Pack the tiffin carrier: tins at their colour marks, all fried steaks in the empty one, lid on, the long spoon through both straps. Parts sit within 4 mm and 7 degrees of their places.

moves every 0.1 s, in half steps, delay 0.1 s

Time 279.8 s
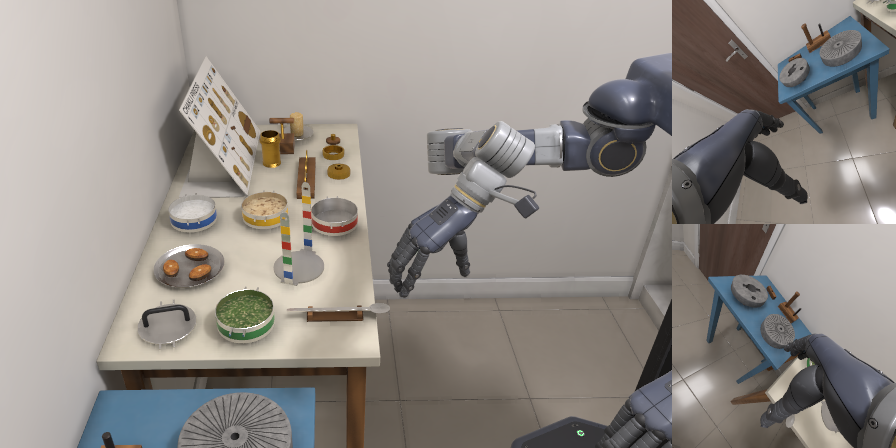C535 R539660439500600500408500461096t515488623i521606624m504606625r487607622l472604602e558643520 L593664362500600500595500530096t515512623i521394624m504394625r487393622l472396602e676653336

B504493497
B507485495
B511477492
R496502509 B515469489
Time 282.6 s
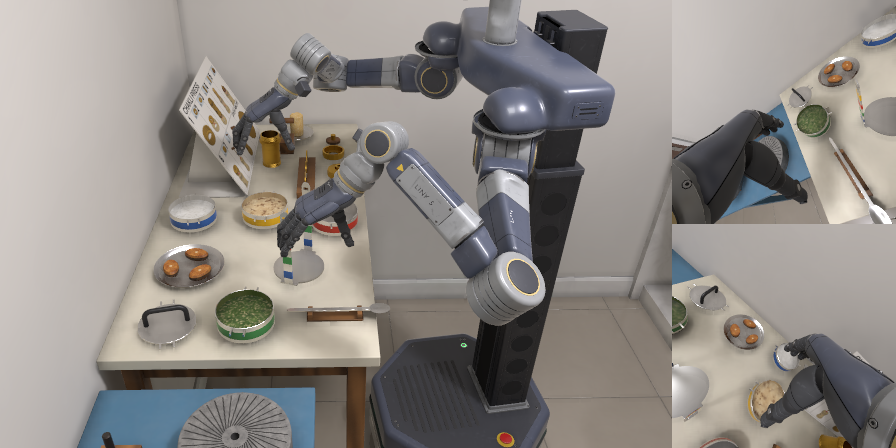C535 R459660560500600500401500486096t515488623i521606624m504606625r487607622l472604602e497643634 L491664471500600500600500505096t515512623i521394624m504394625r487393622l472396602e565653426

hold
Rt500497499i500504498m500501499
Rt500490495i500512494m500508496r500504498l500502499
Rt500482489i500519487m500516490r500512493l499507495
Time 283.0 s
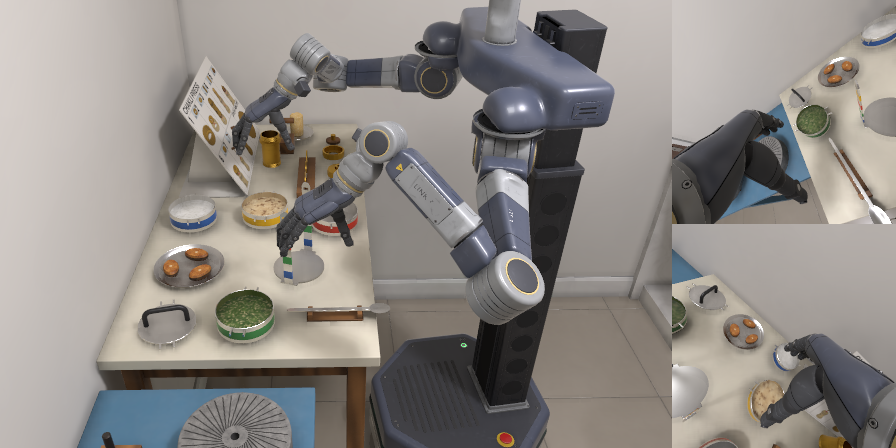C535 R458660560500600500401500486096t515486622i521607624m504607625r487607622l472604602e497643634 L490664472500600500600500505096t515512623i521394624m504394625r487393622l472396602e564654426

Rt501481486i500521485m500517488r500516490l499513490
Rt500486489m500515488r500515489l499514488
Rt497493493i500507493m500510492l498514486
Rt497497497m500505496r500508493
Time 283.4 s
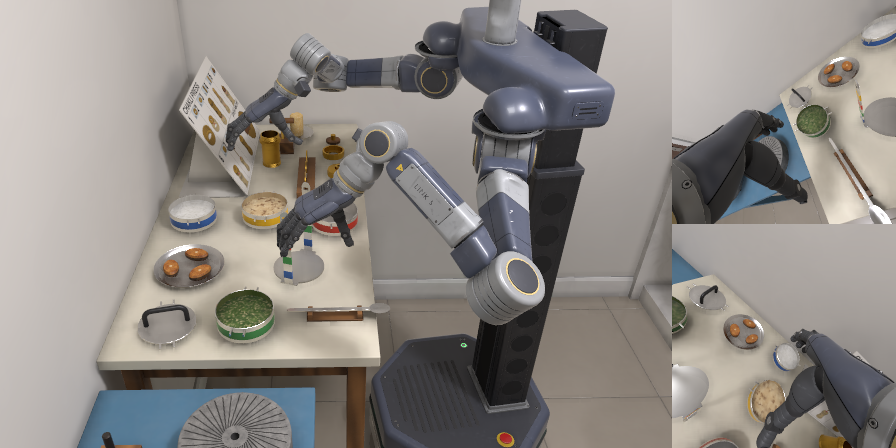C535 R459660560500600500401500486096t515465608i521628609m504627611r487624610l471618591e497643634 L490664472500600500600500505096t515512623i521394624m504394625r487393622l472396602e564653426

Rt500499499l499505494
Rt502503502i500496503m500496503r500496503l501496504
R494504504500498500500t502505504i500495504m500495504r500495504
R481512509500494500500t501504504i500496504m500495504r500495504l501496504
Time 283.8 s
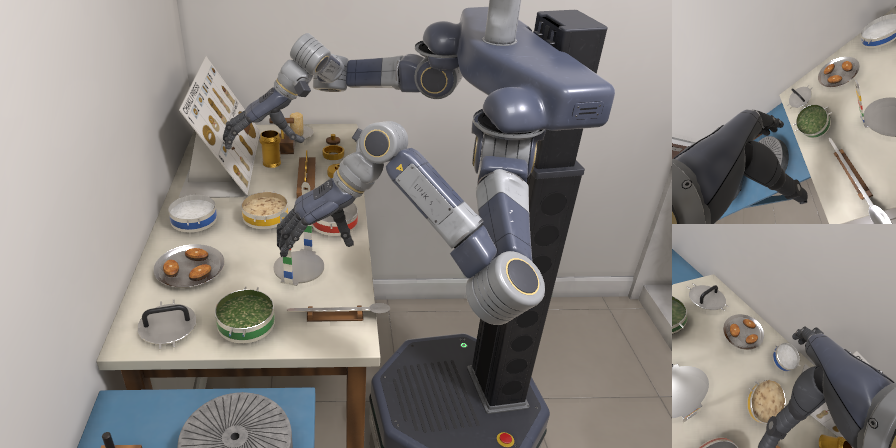C535 R458660560500600500401500486096t515465608i521627609m504628610r487627608l470622587e497643634 L490664472500600500600500505096t515512623i521394624m504394625r487393622l472396602e564653426

R458526517499490502500t500503504i500496504m500496504r500498502l501499502
R438538524499484502500t500502503
R425548530499480502500t500502501i500498501m500499500
R419552534498480504500t500508504i500494503m500497501e517526516
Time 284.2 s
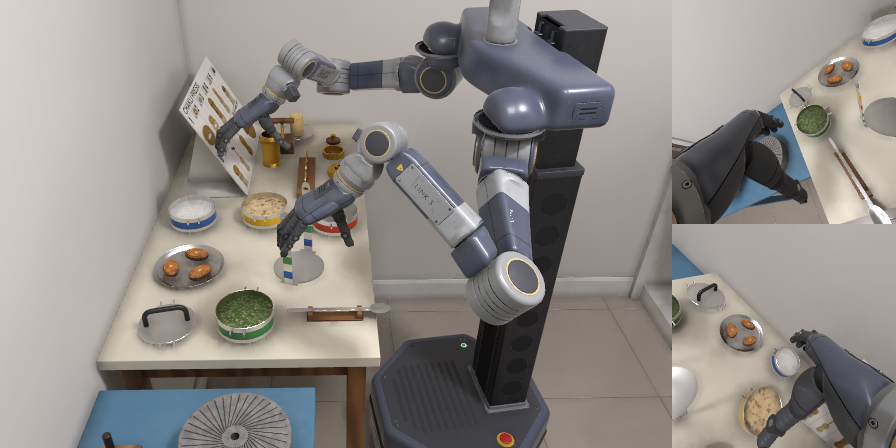C535 R447667564500600500403500477096t515470613i521623613m504623615r487624611l471619590e501649637 L490664472500600500600500505096t515512623i521394624m504394625r487393622l472396602e564653426

R415554532498478504500t500501500i500499500m500499500
R415554534498478504500t500505503i500497502m500497502
R415556532498478504500t500510505i500495503m500496502
R414554532498478504500i500494503m500497501
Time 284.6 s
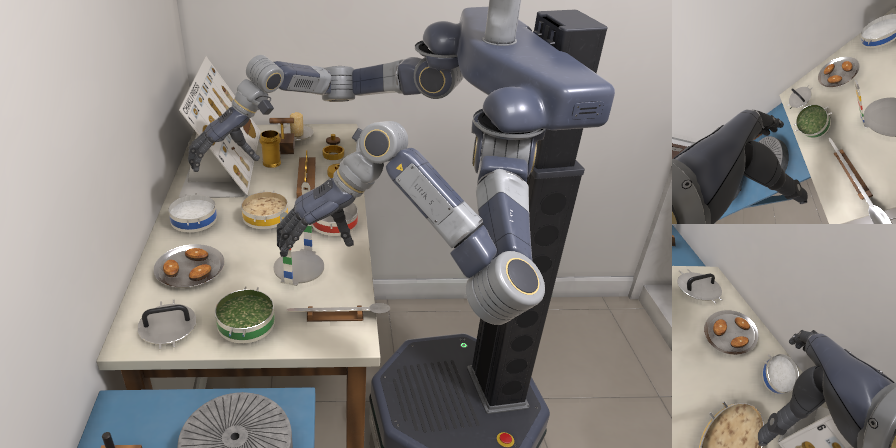C535 R428679571499600499408499461096t515475615i521619615m504621616r487623611l471619590e502654638 L490664472500600500600500505096t515512623i521394624m504394625r487393622l472396602e565653426

R419550529498480504500t500494497i500504498m500503499
R428544527498482506500
R449532520498486504500t500491495i500506497e486496477
R469518511498492504500
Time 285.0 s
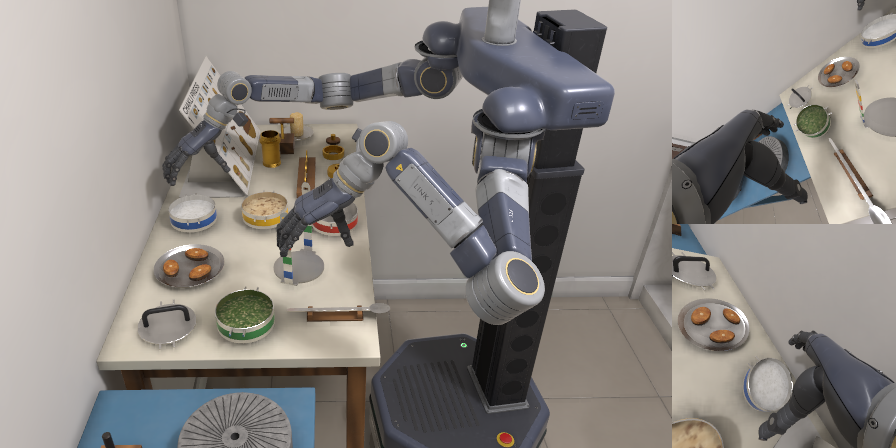C535 R411690577497600498415497448096t515473615i521621614m504622615r487623611l471619590e500655632 L490664472500600500600500505096t515512623i521394624m504394625r487393622l472396602e564654426

R485506505
hold
R502498501500500500500
hold
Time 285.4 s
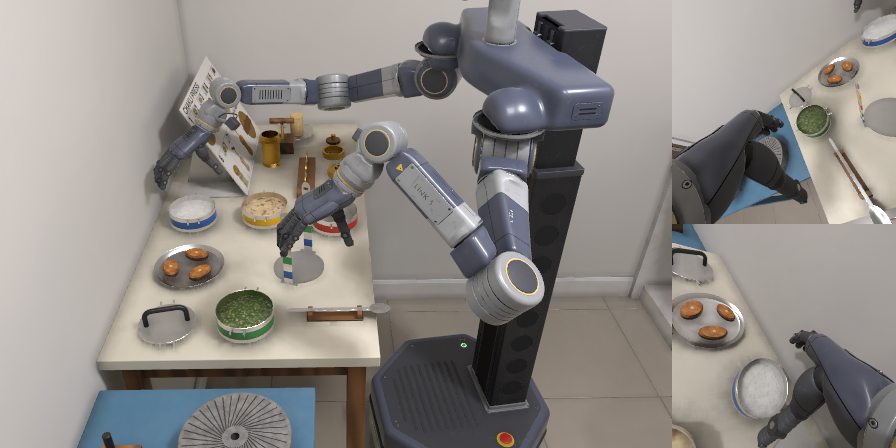C535 R408692578496600498416496446096t515472613i521622614m504623615r487623611l471619590e499655631 L490664472500600500600500505096t515512623i521394624m504394625r487393622l472396602e564654426

hold
R500510500
R497524501
R494544500
R492560499
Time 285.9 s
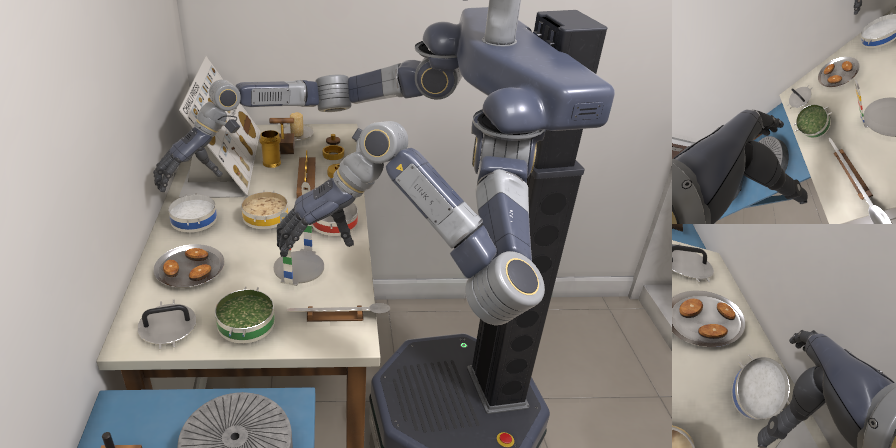C535 R407696578496600498416496446096t515471613i521622614m504623615r487623611l471619590e499657629 L490664472500600500600500505096t515512623i521394624m504394625r487393622l472396602e564654426

R496568498
R500564500
R502550501
R504536502
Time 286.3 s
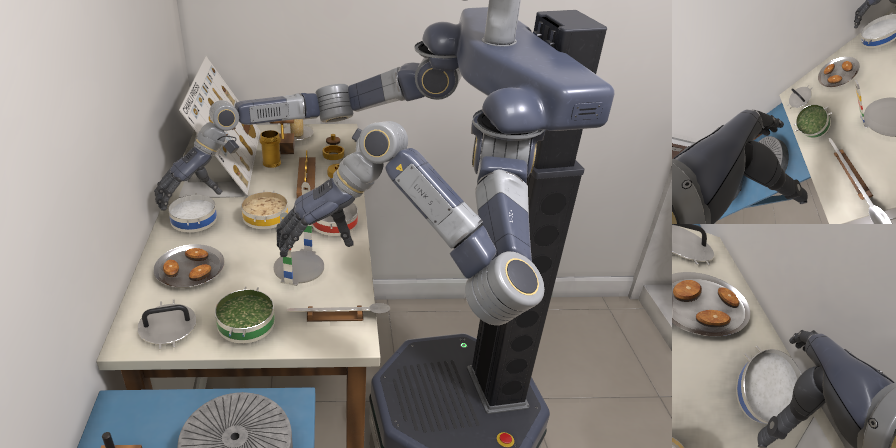C535 R406710578497600498416496446096t515471613i521622614m504623615r487623611l471619590e500663626 L490664472500600500600500505096t515512623i521394624m504394625r487393622l472396602e564654426

R504518502
hold
hold
hold
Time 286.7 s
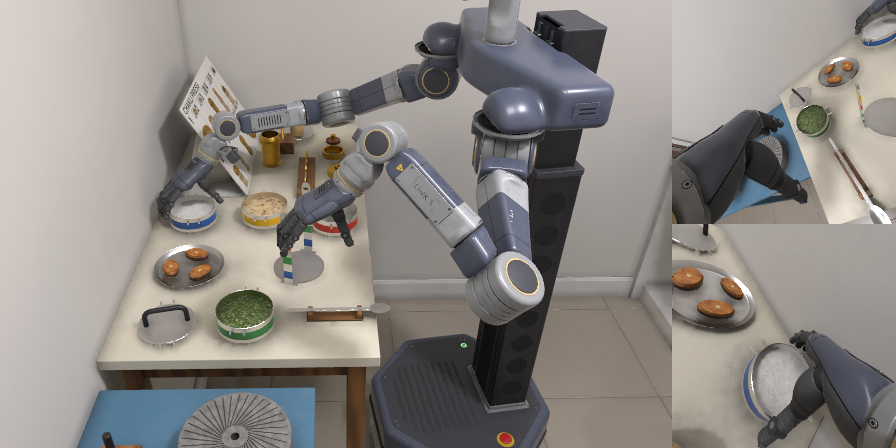C535 R406714578496600498416496446096t515471613i521622614m504623615r487623611l471619590e501664626 L490664472500600500600500505096t515512623i521394624m504394625r487393622l472396602e564654426

hold
R503496499
hold
R503496499
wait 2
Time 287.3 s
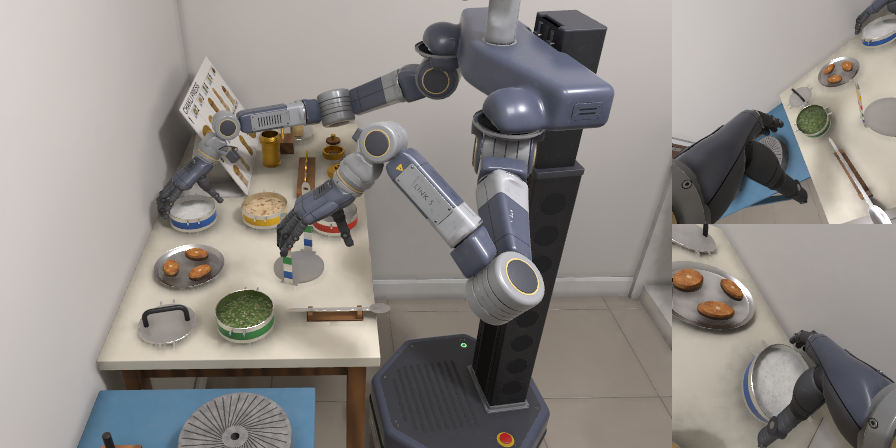C535 R407713578496600498416496446096t515471613i521622614m504623615r487623611l471619590e501664626 L490664472500600500600500505096t515512623i521394624m504394625r487393622l472396602e564654426

hold
R501502503500498500500t500505503i500495504m500495504r500495504l501496504
R501504503
Ri500494504m500494504r500494504l500496504
R504500502i500493504m500494503r500494504l500495504
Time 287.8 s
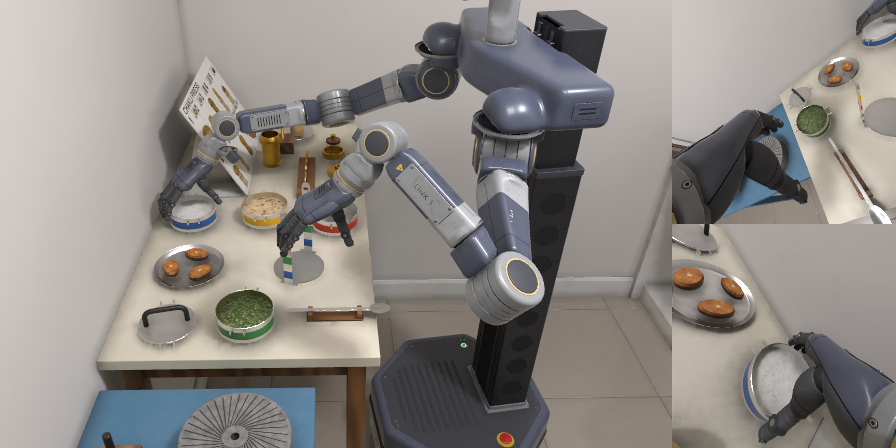C535 R406714578497600498416496445096t515476616i521617618m504617619r488618615l472615594e501664625 L490664472500600500600500505096t515512623i521394624m504394625r487393622l472396602e564654426

Rt500501501i500494504m500494503r500494503l500495504
Rt500502501i500495503m500495503r500495503l500495504
Rt500503502i500500499m500496503r500495503l500495504
R502500501t500501501m500496503r500496503
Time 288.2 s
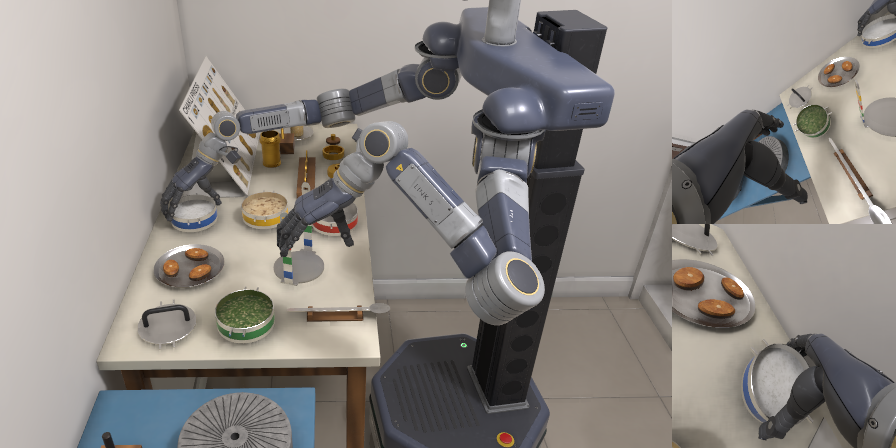C535 R406714578496600498416496445096t515478617i521612621m504611623r488611619l472609599e501664625 L490664472500600500600500505096t515512623i521394624m504394625r487393622l472396602e564654426

Ri500498501m500499500r500494502l500495503
Rt500516505i500489505m500495500
Rt501534507i499480506m500490500r500495501
Rt501547506i499474506m500486502r500495501
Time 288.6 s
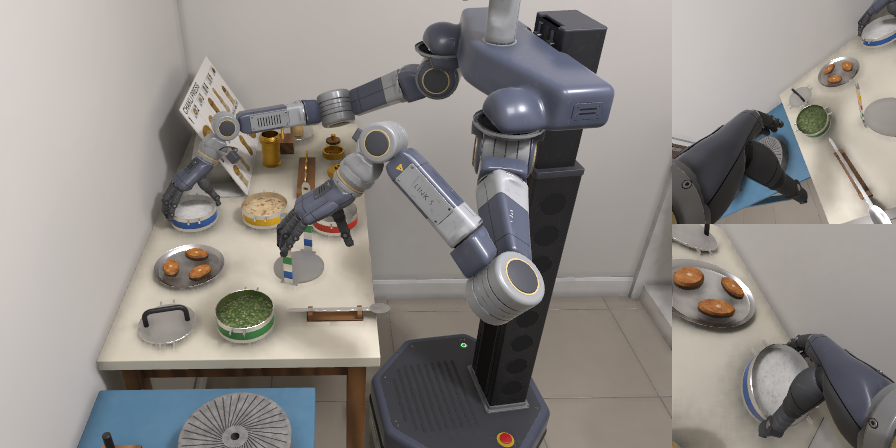C535 R406714578497600498416496445096t516482619i521612621m504611623r487608620l472604602e501664625 L490664472500600500600500505096t515512623i521394624m504394625r487393622l472396602e564654426

Rt500544505i499473506m501484502r501494502
Rt499542504r501493502
R502498501i499472506m501483502r501492502
R504490502t498541504r501491502e498490506
R504476500
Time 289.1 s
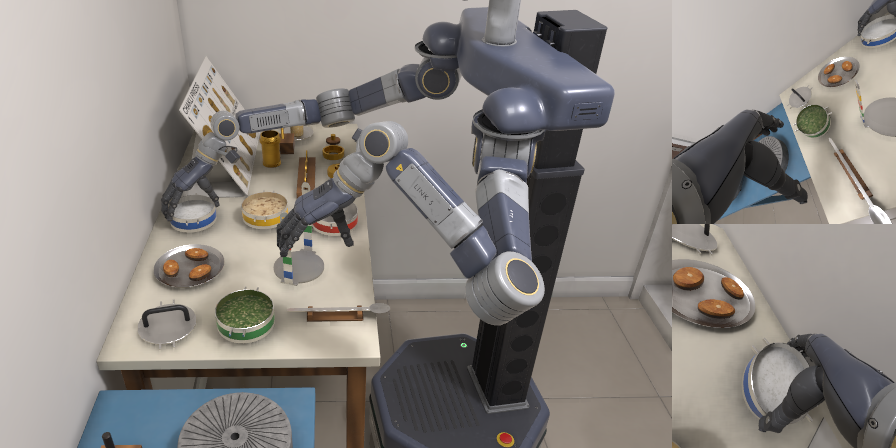C535 R406714578497600498416496445096t517484621i521613620m503612623r487610620l472604602e500663626 L490664472500600500600500505096t515512623i521394624m504394625r487393622l472396602e564654426

R505452498499502502500
R515434491499506502500t496540503m502482502
R536428476500514500500
R555434462501522498500
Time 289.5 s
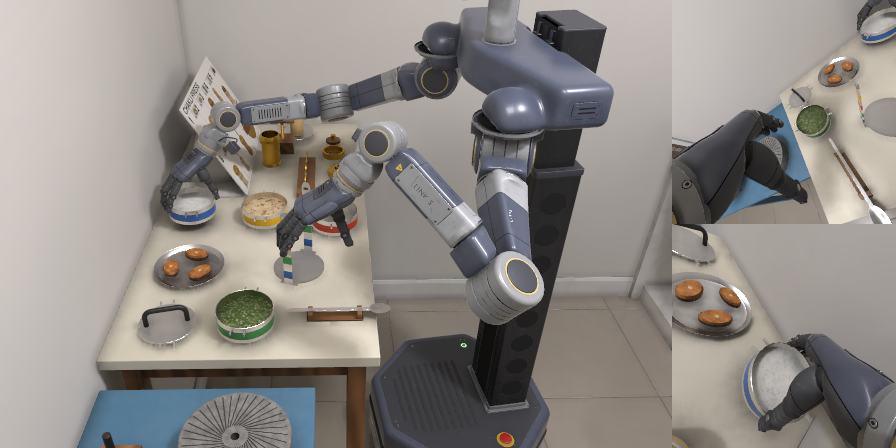C535 R409703576496600498415496448096t517484621i521613620m503613622r487610620l472604602e501660630 L490664472500600500600500505096t515512623i521394624m504394625r487393622l472396602e565654426

R565438453501526498500
R567440452501528498500t495538503i499470507m502480503r502489503
R568442450501528498500e489478495
R565442451502528496500e482474486
